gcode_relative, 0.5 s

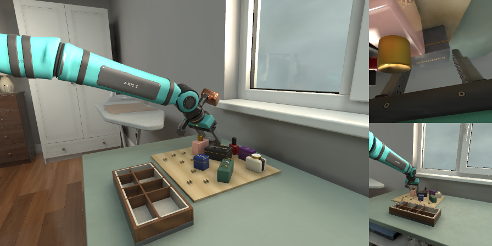R 985 286 53, 56 31 -77, -48 88 0, 71. Camera 685 -452 297, 24 94 -23, 97 -26 -3

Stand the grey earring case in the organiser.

G91 G1 X-0.2 Y-0.3 Z19.8 A0.0 B-0.4 C0.0 S51.2
